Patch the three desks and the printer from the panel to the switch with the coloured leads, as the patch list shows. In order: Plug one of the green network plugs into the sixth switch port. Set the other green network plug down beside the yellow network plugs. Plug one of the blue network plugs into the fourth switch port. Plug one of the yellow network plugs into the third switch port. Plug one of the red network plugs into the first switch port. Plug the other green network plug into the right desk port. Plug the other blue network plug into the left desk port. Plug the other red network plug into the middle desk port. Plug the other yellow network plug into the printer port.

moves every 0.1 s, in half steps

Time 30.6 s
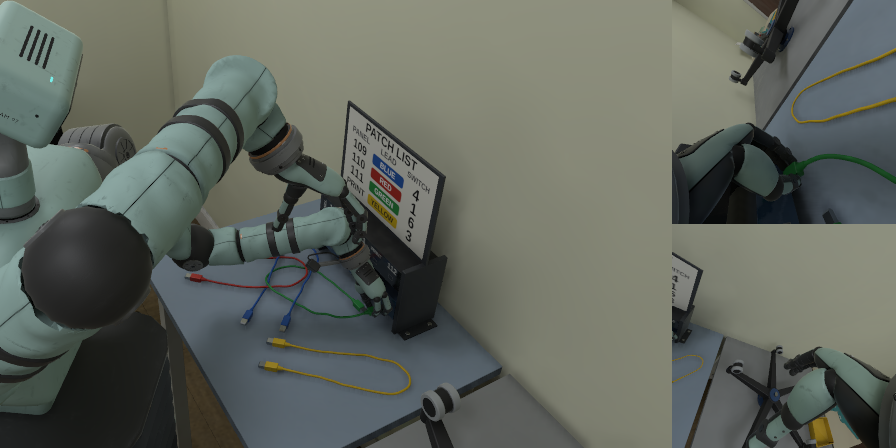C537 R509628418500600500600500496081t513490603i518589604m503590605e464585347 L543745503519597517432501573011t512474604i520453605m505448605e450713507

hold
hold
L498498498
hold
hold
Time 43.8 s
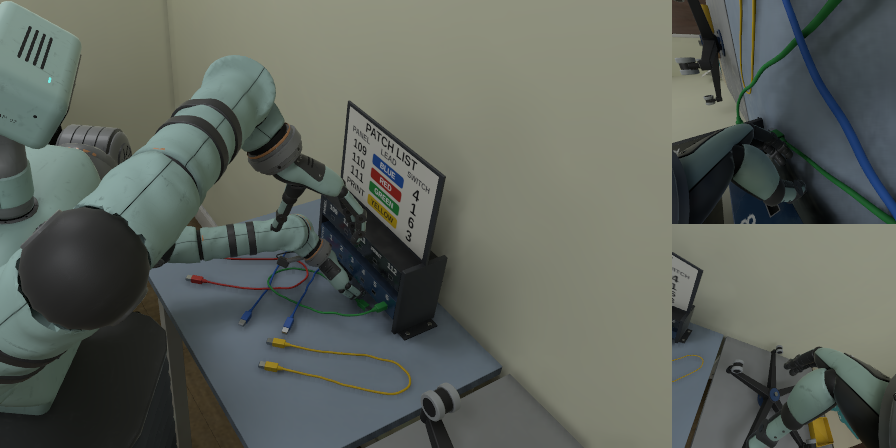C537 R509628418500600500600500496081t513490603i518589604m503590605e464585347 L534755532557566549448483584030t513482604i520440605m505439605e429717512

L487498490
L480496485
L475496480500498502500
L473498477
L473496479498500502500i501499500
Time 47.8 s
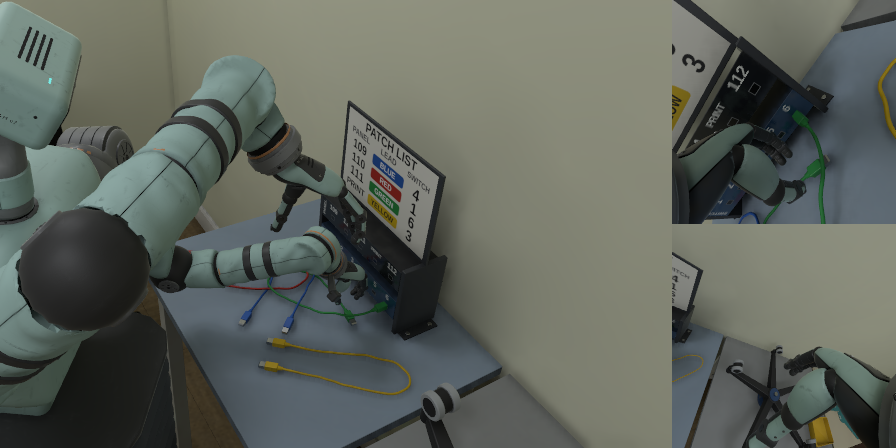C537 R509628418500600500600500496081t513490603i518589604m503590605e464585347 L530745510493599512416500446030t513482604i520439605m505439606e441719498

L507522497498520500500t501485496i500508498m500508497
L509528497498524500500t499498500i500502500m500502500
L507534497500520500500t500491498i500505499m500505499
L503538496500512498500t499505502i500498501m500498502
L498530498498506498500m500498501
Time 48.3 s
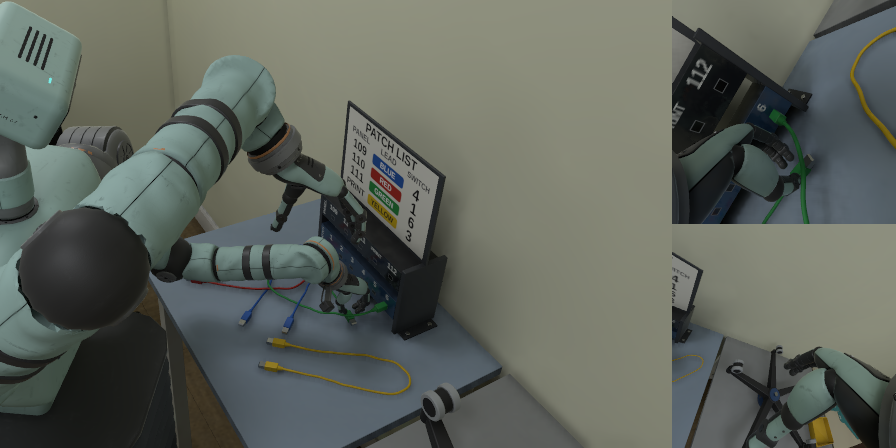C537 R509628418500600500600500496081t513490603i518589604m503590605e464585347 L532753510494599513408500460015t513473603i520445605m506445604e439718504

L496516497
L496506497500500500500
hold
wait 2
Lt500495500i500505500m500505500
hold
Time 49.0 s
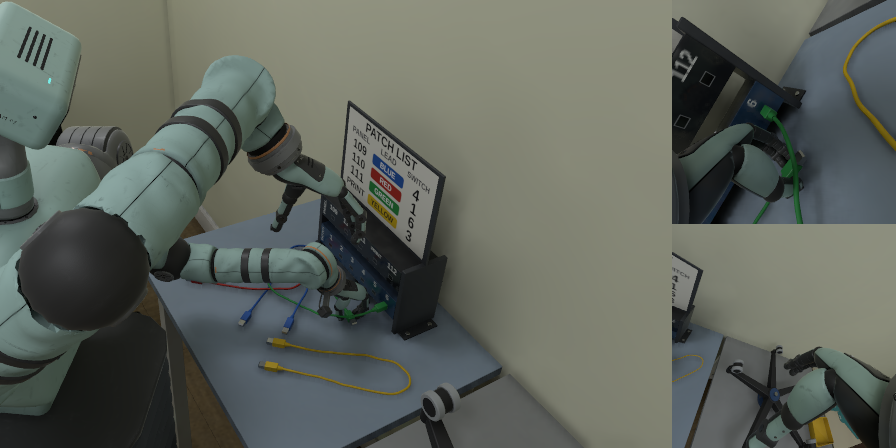C537 R509628418500600500600500496081t513490603i518589604m503590605e464585347 L532757510495599513408500462021t513477605i520443605m506444605e439718504

L498498500t500495500m500506500
Lt500495500i500505500m500506500
Lt500498500i500505500m500503500
Lt500501500i500506500m500500499
Lt500495498i500503499m500504498
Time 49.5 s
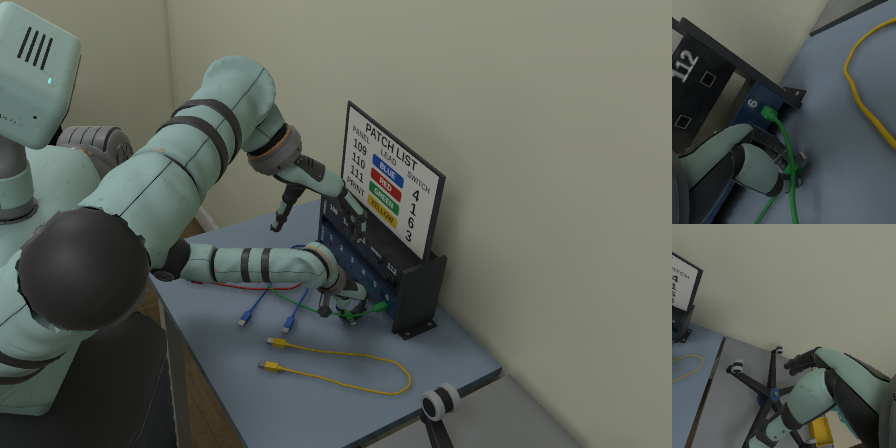C537 R509628418500600500600500496081t513490603i518589604m503590605e464585347 L532756510495599513408500462012t512474605i520449606m506449606e439718504

Lt501486496i499506498m499508497
Lt502479493i499509496m499511496
Lt502479492i498509496
hold
hold
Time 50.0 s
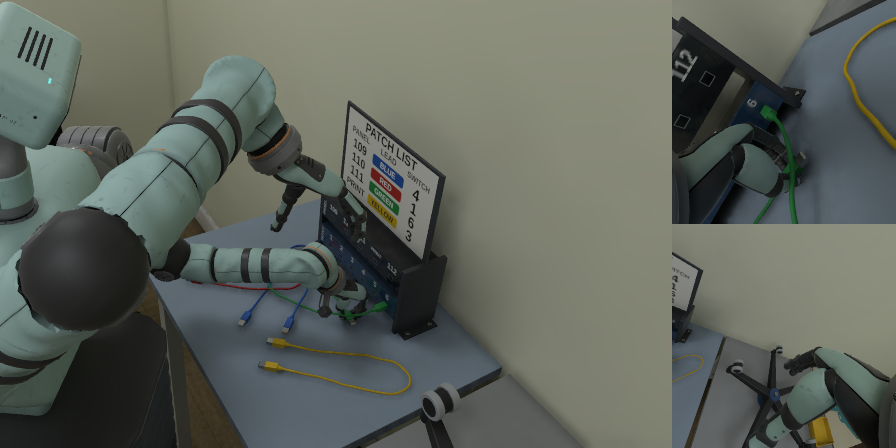C537 R509628418500600500600500496081t513490603i518589604m503590605e464585347 L532757510495599513408500462009t513472604i520450605m505450605e439718504

L498492502i499509497m499510495
L495482505
L493464507e498496510
L489446506
L480444497500506500500
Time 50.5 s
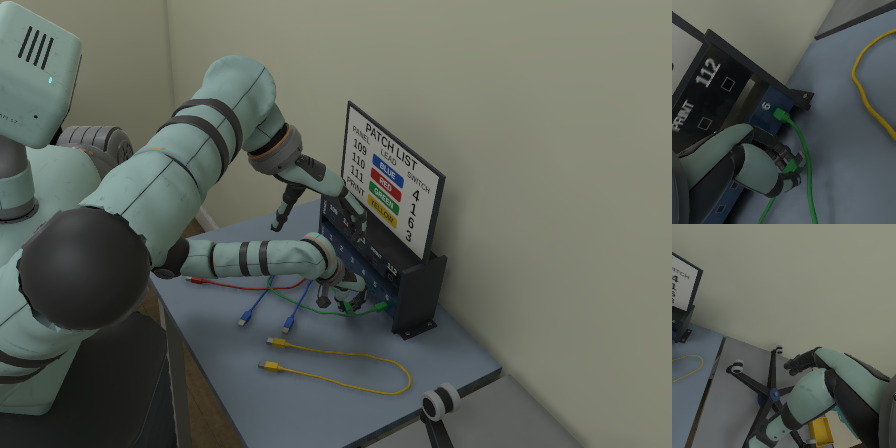C537 R509628418500600500600500496081t513490603i518589604m503590605e464585347 L531750511495599512408500462009t513472604i520449605m505450605e438718506

L465458478500518500500
L455474466502528500500
L450490459502534500500
L448504457500536502500
L452514460498534502500
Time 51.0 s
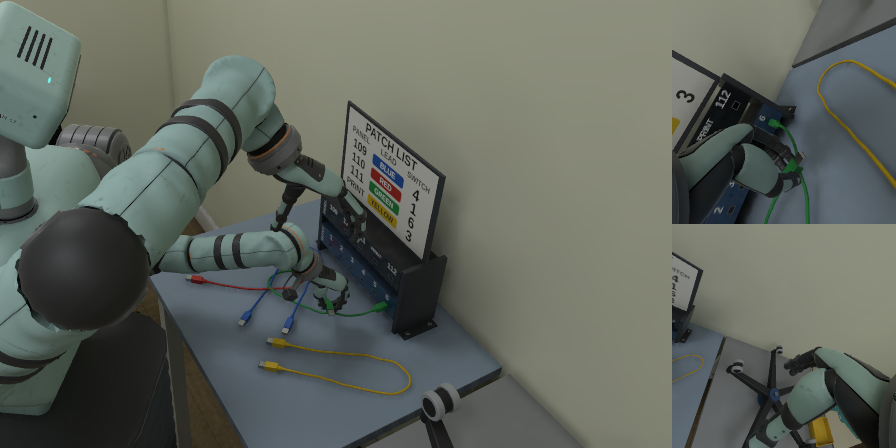C537 R509628418500600500600500496081t513490603i518589604m503590605e464585347 L519745502499599514401500486009t513472604i520449605m505450605e427719509

L458522463500532500500
L461528465500528500500
L470526473498520502500
L481516481498514502500
L489508490500508500500
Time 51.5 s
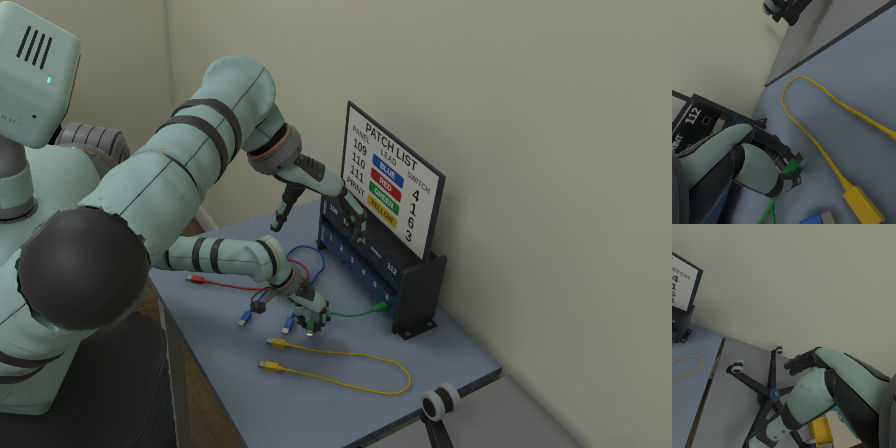C537 R509628418500600500600500496081t513490603i518589604m503590605e464585347 L511751495501599514400500509009t513472604i520449605m505450605e418718513

L495502495
L496498497
hold
hold
L498506500
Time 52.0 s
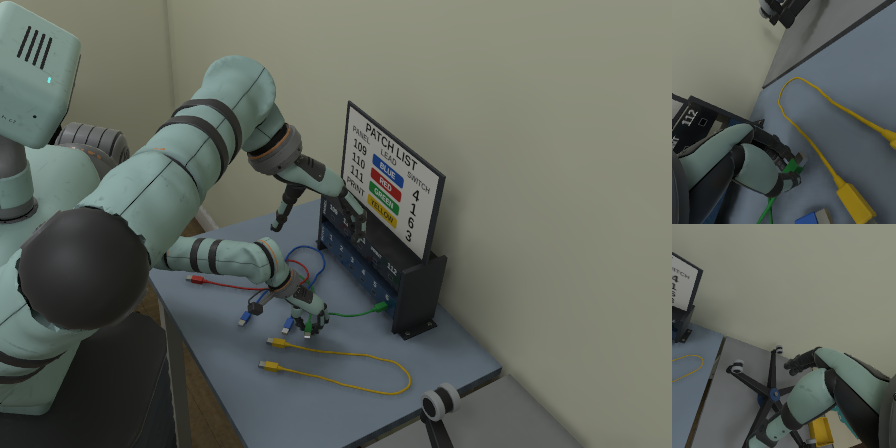C537 R509628418500600500600500496081t513490603i518589604m503590605e464585347 L510752494502599514400500510009t513472604i520449605m505450605e417718513

L498514500
L498518500
L500516498
L498508498
hold
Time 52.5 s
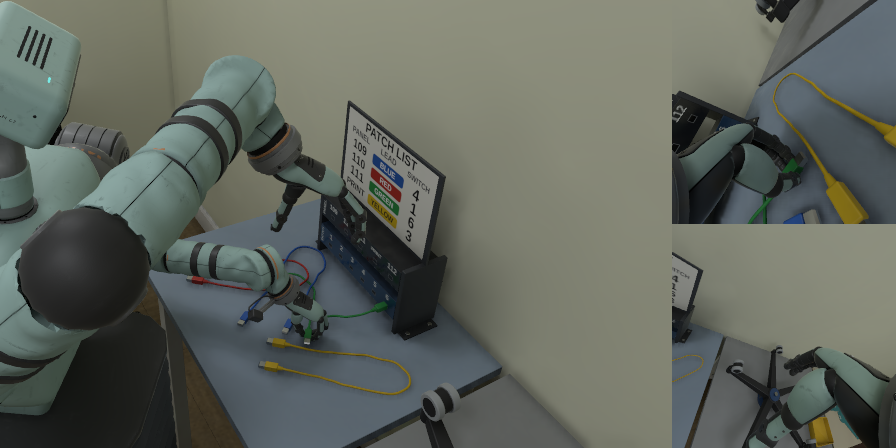C537 R509628418500600500600500496081t513490603i518589604m503590605e464585347 L510756494501599514400500510009t513472604i520449605m505450605e416718513

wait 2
Lt501490497i499505499m500505498
Lt500501500i500501500m500501500
Li500499500m500499500
Lt500501500i500498500m500498500
Lt500501500i500497500m500498500
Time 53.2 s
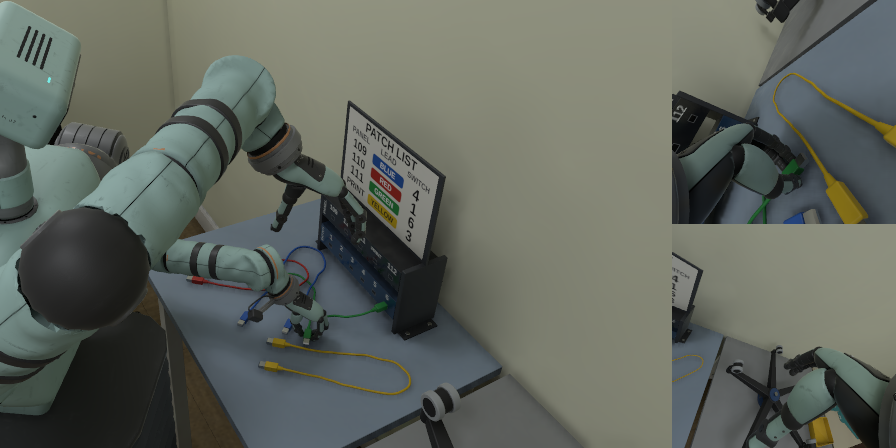C537 R509628418500600500600500496081t513490603i518589604m503590605e464585347 L510756494501599514400500510013t512474605i520448606m505448606e416718513

Lt500502500i500497500m500497500
Lt500508500i500492500m500491500
hold
Lm500494500
hold
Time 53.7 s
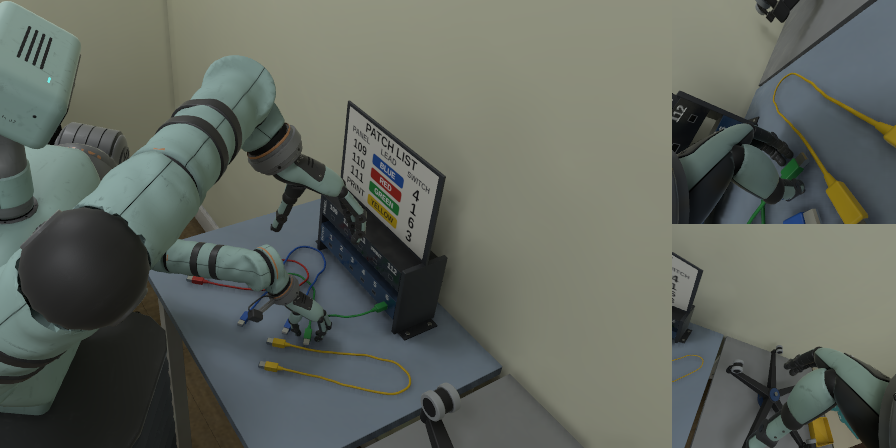C537 R509628418500600500600500496081t513490603i518589604m503590605e464585347 L510756494501599514400500510029t512482605i520440606m505439606e416718513

hold
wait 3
L500490500
L500476500
L498462498
L496450497
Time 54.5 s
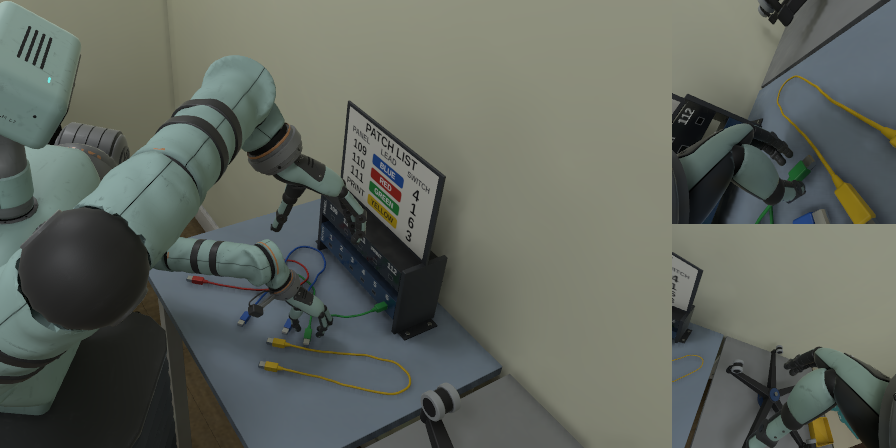C537 R509628418500600500600500496081t513490603i518589604m503590605e464585347 L510752494502599514400500510030t512482605i520439606m505439606e417718513

L498450500
L498458500
L498472498
L498486498
hold
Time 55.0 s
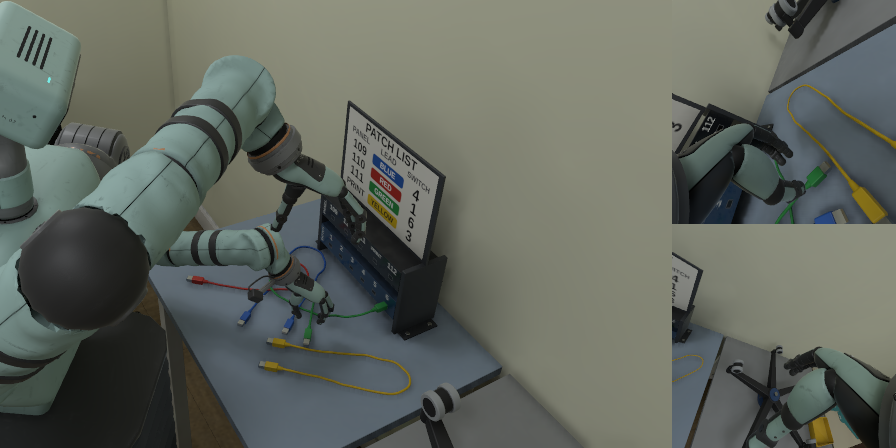C537 R509628418500600500600500496081t513490603i518589604m503590605e464585347 L510743494501599514400500510030t512482605i520439606m505439606e419718514

hold
L496496501500518500500
L493494503502540500500
L491494505502560498500
L489494506502576498500
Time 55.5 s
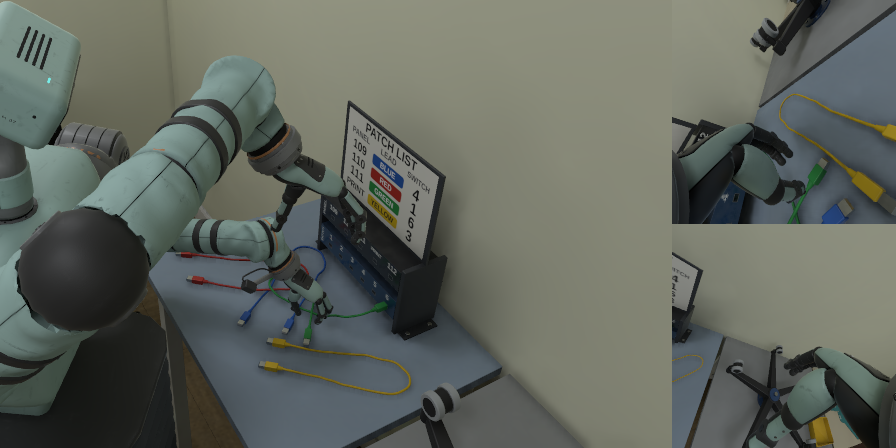C537 R509628418500600500600500496081t513490603i518589604m503590605e464585347 L509743495506599514407500536030t512482605i520439606m505439606e419712524

L488494508502582498500
L489494506502584498500
L489492506500584498500e528442553
L489492506500584498500e533456534
L488492508501584496500e539466523
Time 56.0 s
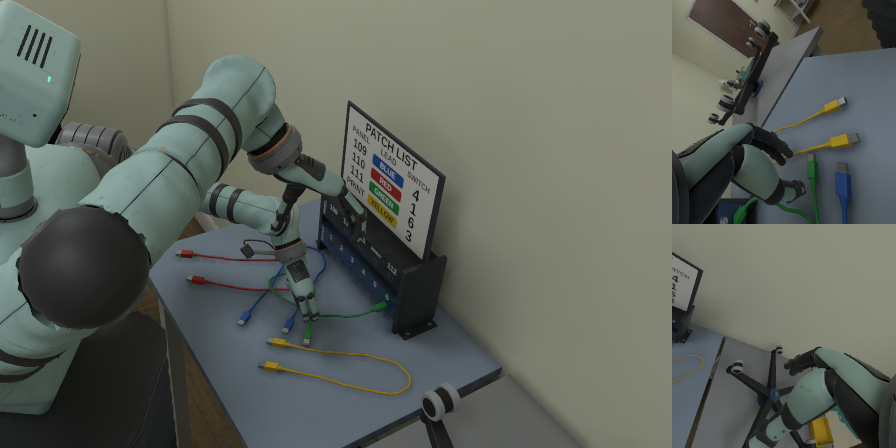C537 R509628418500600500600500496081t513490603i518589604m503590605e464585346 L507742497517598508460499592030t512482605i520439606m505439606e425696541

L488492508501584496500e544474513
L490492509498584498500e552480507
L490492509498584498500e559482500
L491492507498584498500e561484496
L491492507498586498500
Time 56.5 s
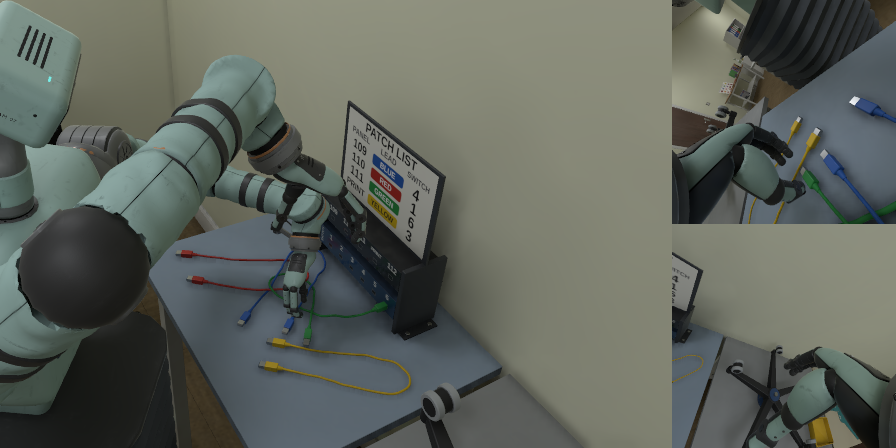C537 R509628418500600500600500496081t513490603i518589604m503590605e464585346 L505741499521597492537500593030t512482605i520439606m505439606e438690542

L491494507498584498500
L491496507500584498500
L491496507500586498500
L491498507498586500500
L493500507498584500500
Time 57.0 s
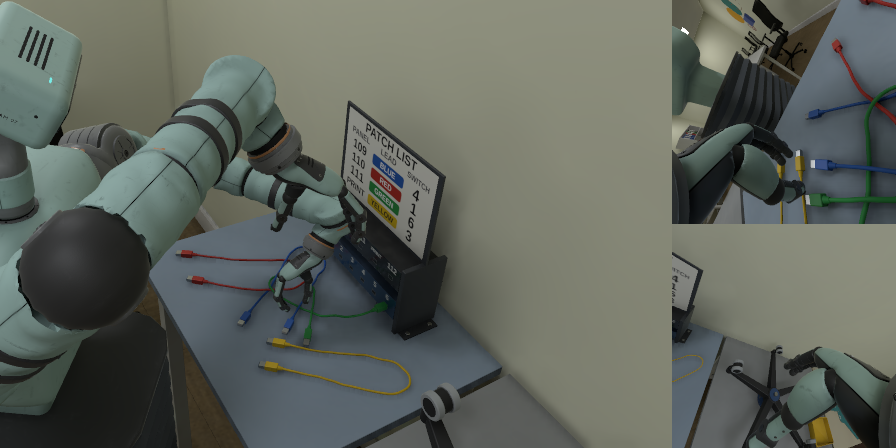C537 R509628418500600500600500496081t513490603i518589604m503590605e464585346 L503740501512597478589500545030t512482605i520439606m505439606e453685539

L493502505498584500500
L493508505498580500500e546480481
L495514503498574500500e543474485
L496516501500552500500e531482487
L498516500502530500500e516498487
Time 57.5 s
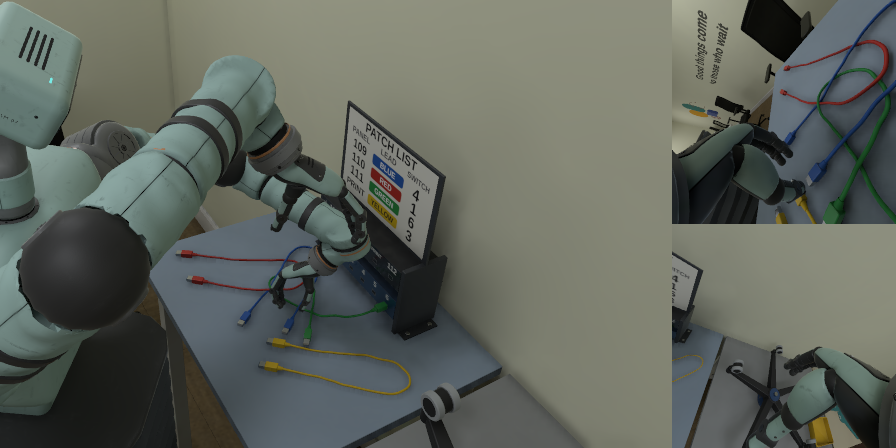C537 R509628418500600500600500496081t513490603i518589604m503590605e464585346 L501744502492596473596500472030t512482605i520439606m505439606e464680535

L498510500
L496502499500504500500
hold
L498496498
hold
hold
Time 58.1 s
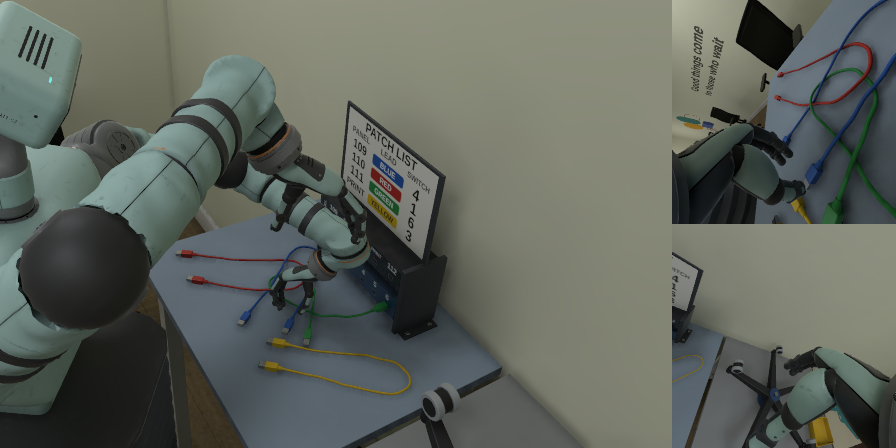C537 R509628418500600500600500496081t513490603i518589604m503590605e464585346 L501746502490596474594500466030t512482605i520439606m505439606e465681534

L498508498
L496522497
L494532497500498498500
L497536495
L497530495
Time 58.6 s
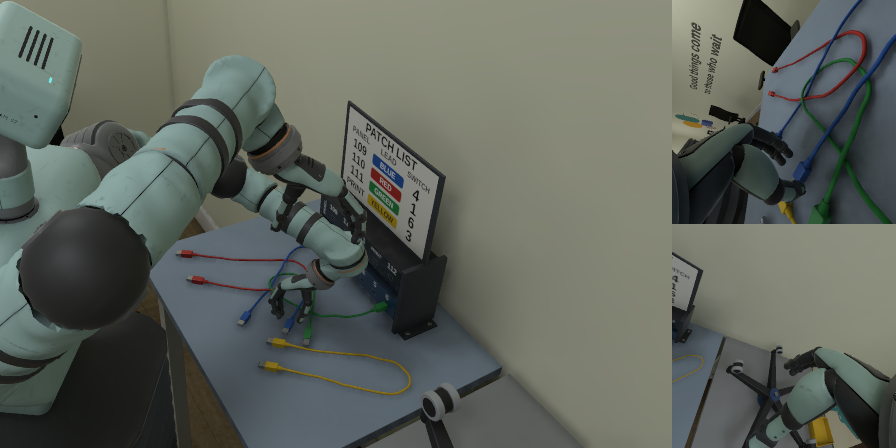C537 R509628418500600500600500496081t513490603i518589604m503590605e464585346 L500752502491596474594500467030t512482605i520439606m505439606e464686531

L496522497
L496510497
hold
hold
Lt500496500i500504500m501504500
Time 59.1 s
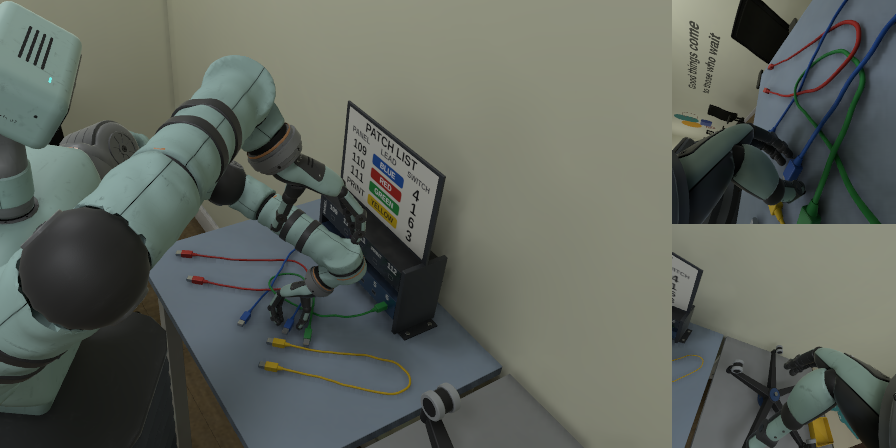C537 R509628418500600500600500496081t513490603i518589604m503590605e464585347 L500756502491596474594500467030t512482605i520439606m505439606e463688529

Lt500494500i500506500m501506500
Li500506500m500506500
Lt500495500i500507500m500506500
Lt500496500i500507500m500506500
Lt500495500i500507500m500506500
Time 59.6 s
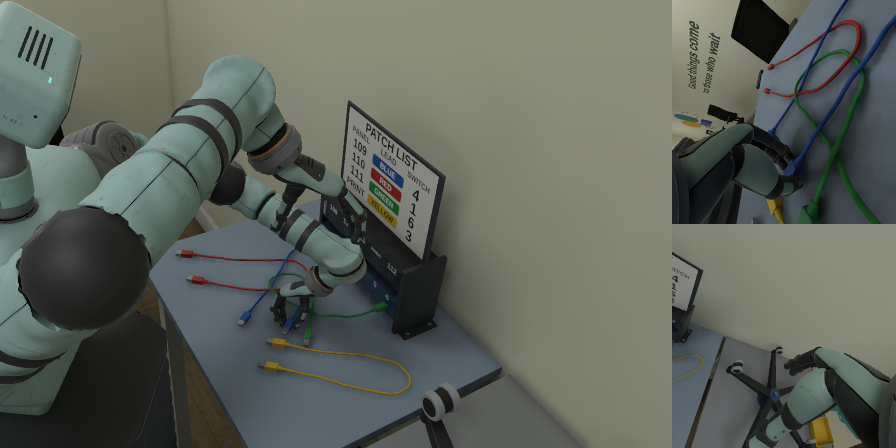C537 R509628418500600500600500496081t513490603i518589604m503590605e464585347 L500756502491596474594500467014t512475605i520448606m505448606e463688530

Lt500495500i500507499m500506499
Lt500499499i500503499m500502499
Lt501492497i499505498m500504498
Lt502484494i498507497m499507496
L498494500t503479493i498509497m499509496
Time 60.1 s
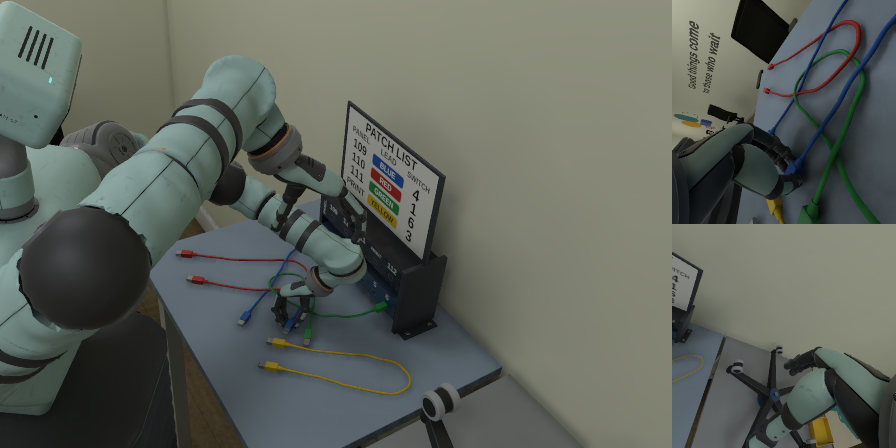C537 R509628418500600500600500496081t513490603i518589604m503590605e464585347 L500756502491596474594500467010t513474604i520451605m505451605e463688529

L498480500t502483494i498508497m499507496
L498462498500494500500t501486496i499507498m500506498
L500450500500476500500t501487496
L502444502500458500500t502485495i499508497m500507497
L503452505500446500500t502483494i498509496m499508496
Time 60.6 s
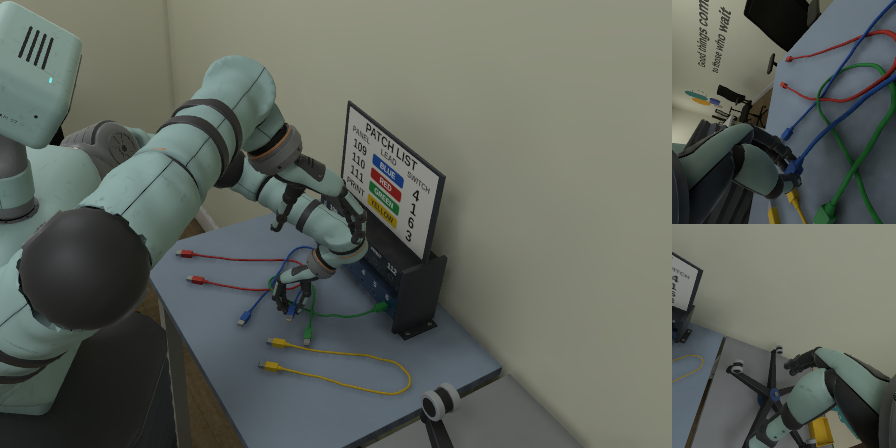C537 R509628418500600500600500496081t513490603i518589604m503590605e464585346 L501747502496596473599499483010t512473604i521451606m506450606e462682535

L503464505498442502500t502481493i498510496m499509495
L503470505498440502500
L504474503498440500500m500509496
L506478503498442500500
L505482505498442500500
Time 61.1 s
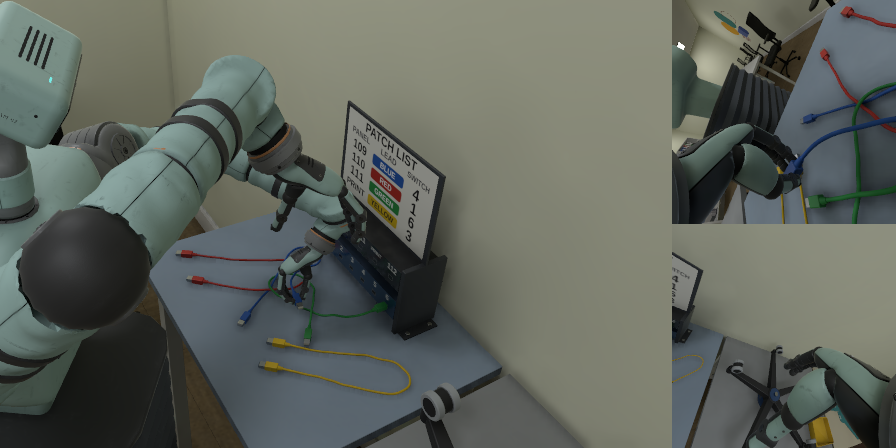C537 R509628418500600500600500496081t513490603i518589604m503590605e464585346 L503739504512596475590500543009t512473604i521451605m506450605e455677543

L505484505498442500500
L507484507498440500500
L509486508498440500500
L509490506500442498500
L509492506500442498500
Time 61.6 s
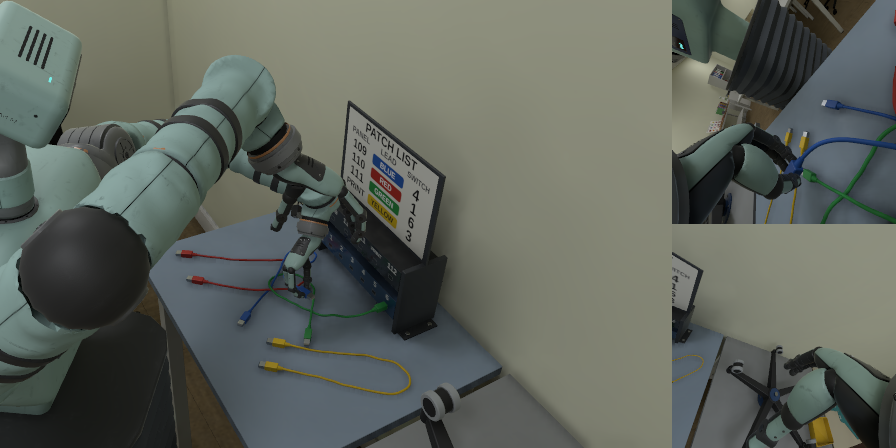C537 R509628418500600500600500496081t513490603i518589604m503590605e464585346 L506736506525596485553499585009t512473604i521451605m506450605e444675549

L511492508498442498500
L513494508498442498500
L513496508498442498500
L515498509500440498500
L517498509500442498500t504481493
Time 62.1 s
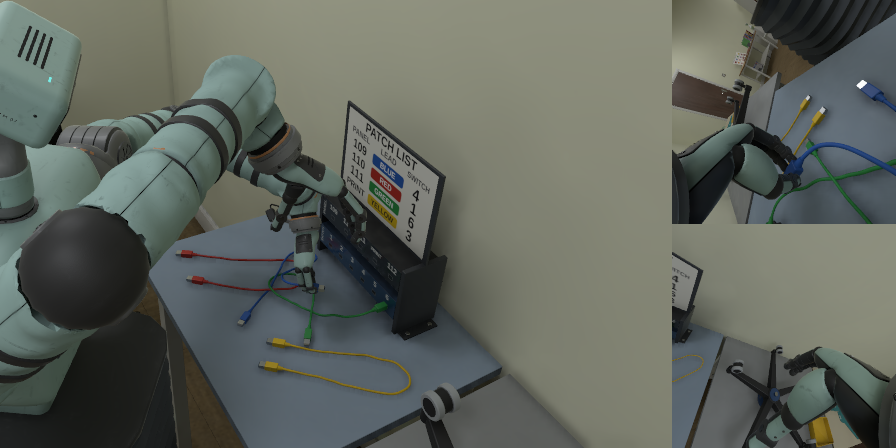C537 R509628418500600500600500496081t513490603i518589604m503590605e464585346 L510736509530595499505500600009t512473604i521451605m506450605e434673552

L518500511500442498500e477500504
L522502514500442498500e485498504
L528506517501444496500
L535512520501450496500
L543520523500466498500
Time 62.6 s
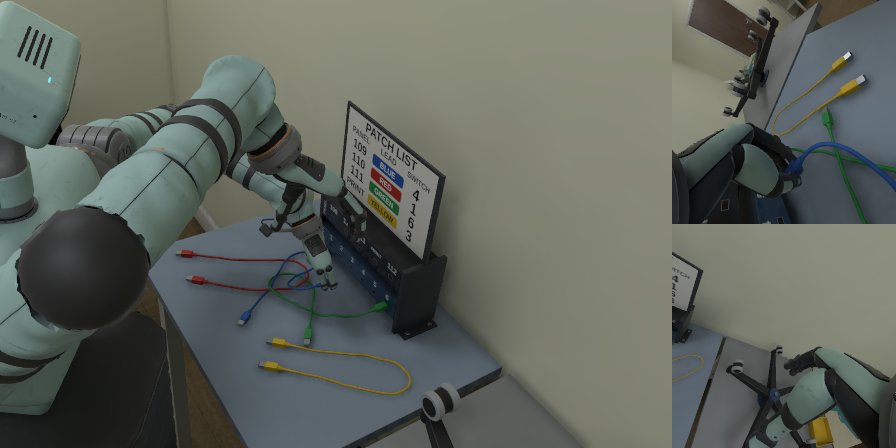C537 R509628418500600500600500496081t513490603i518589604m503590605e464585346 L519739515528595515451501587009t513473604i521451605m506450605e432673553

L548524528500482500500
L544524528
L538520525
L526510516502500498500
L513502508
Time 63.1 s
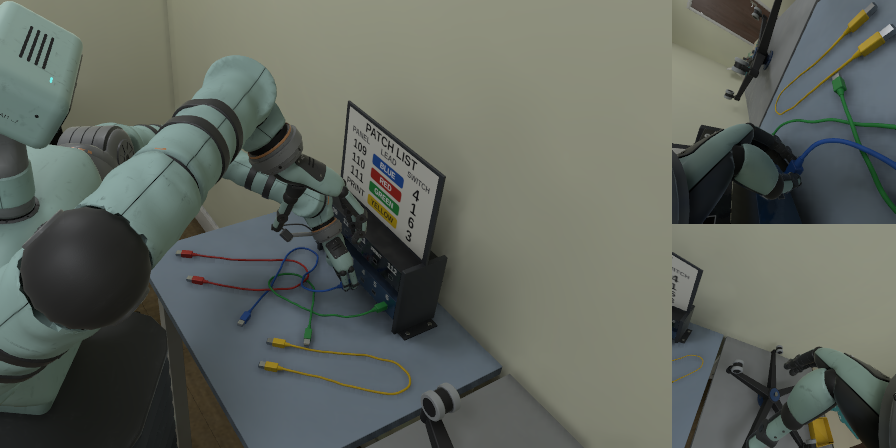C537 R509628418500600500600500496081t513490603i518589604m503590605e464585346 L530744522527595516447501585009t513473604i521451605m506450605e439680548

L504498501t503484494i498508497m499508496
L500498500t503486496i498507498m499506497
hold
hold
L498496498
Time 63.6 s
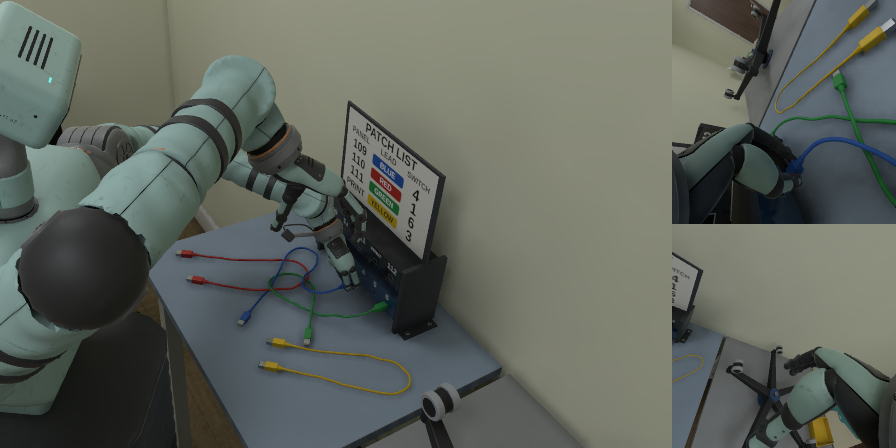C537 R509628418500600500600500496081t513490603i518589604m503590605e464585346 L530745522527595516447500585010t513473605i520451606m506450605e440680548

hold
L502496500500500502500
L508498503
L510498504498498502500
L510496504498498502500
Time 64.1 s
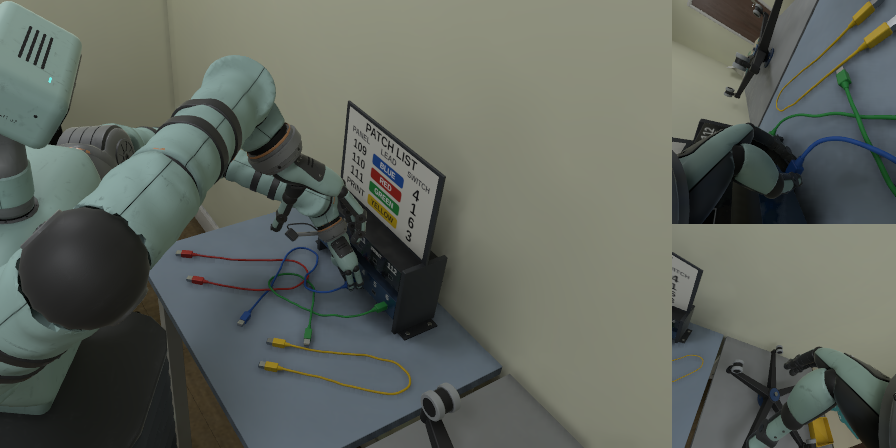C537 R509628418500600500600500496081t513490603i518589604m503590605e464585346 L532745523525596515446501584010t513473605i520451606m506450605e441681547

L509496506
L509496506
L508496503
L506496503t501485495i498508497
L505496505t501484494i498510496m499507497
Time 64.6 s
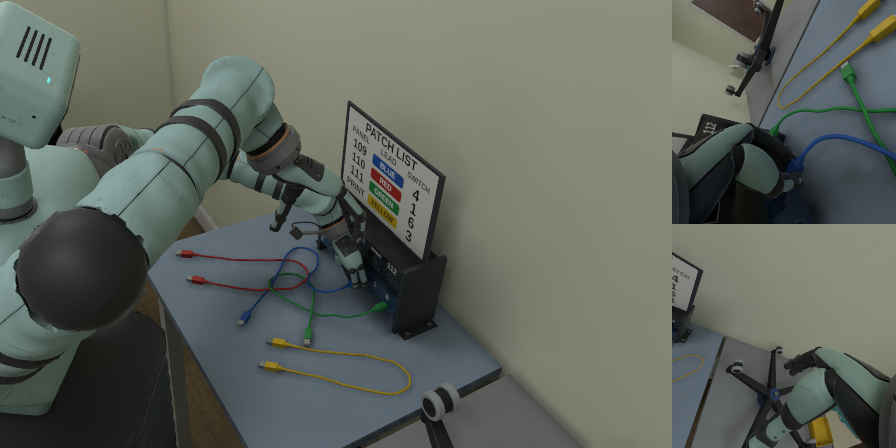C537 R508628418500600500600500496081t513490603i518589604m503590605e464585346 L534745524525596515446501584010t514473605i520450606m506450605e444682546

Lt500482493m499508497
Lt501481493i498511496
hold
Lt501478491i497513495m499511495
Lt503468483i496519492m499516492
L500498500t503465481i495520491m499517491
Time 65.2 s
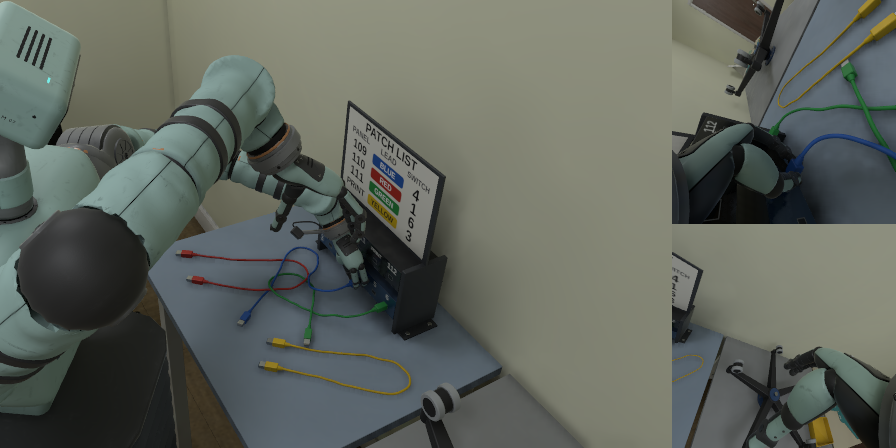C537 R508628418500600500600500496081t513490603i518589604m503590605e464585347 L534745524525596515446501584009t514472604i519450606m505450605e444682546

Li497522490m499518491
Li500523489m500518490
L500496502t503466481i496521490
L501498504
L503498507
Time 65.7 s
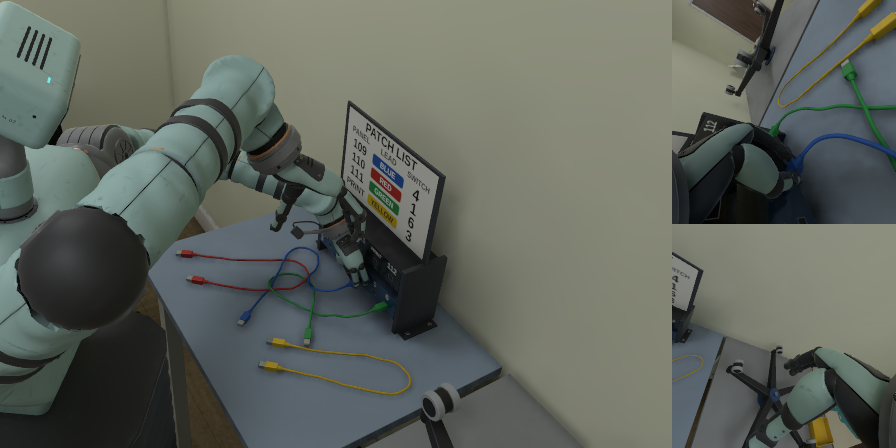C537 R508628418500600500600500496081t513490603i518589604m503590605e464585347 L535745525525596515446501584008t514472604i520451606m504451605e444682546

L505498507
L507498509
L506500511
L506500513
L508500515t501466481
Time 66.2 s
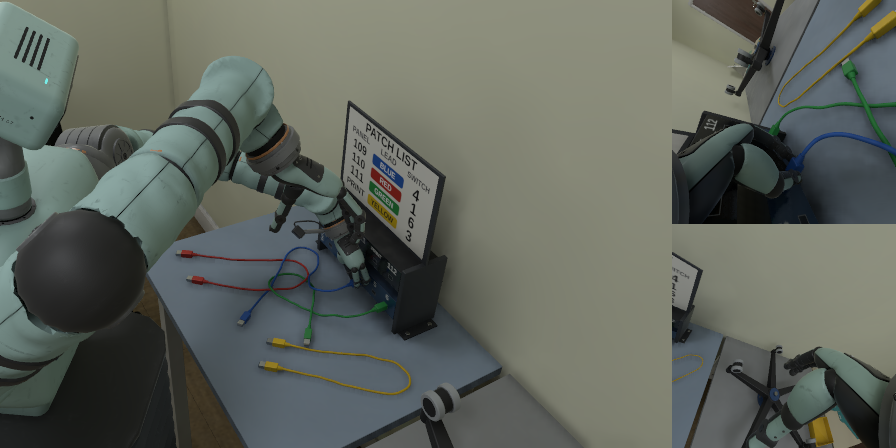C537 R508628417500600500600500496081t513490603i518589604m503590605e464585347 L535745525525596515447501585008t515471604i521450606m503450605e445682545

L508500515
L508500515t503466480m501519489
hold
hold
hold
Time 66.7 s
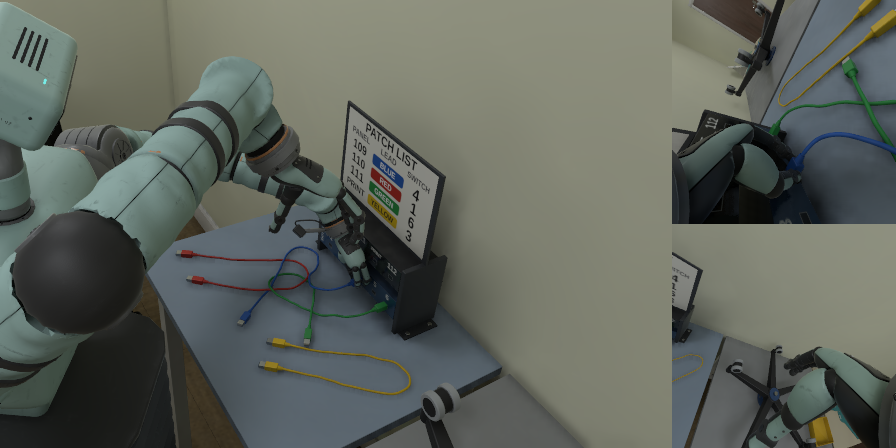C537 R508628417500600500600500496081t513490603i518589604m503590605e464585347 L535745525525596515447501585008t515471604i521450606m504450605e445682545

L503500509t501481493i497511496m500510496
L500498502t499500500i500501500m500501500
Lt500501500i500499500m500499500
L500498502t500501500i500499500m500499500
L496496499500502500500t500501500i500498500m499498500
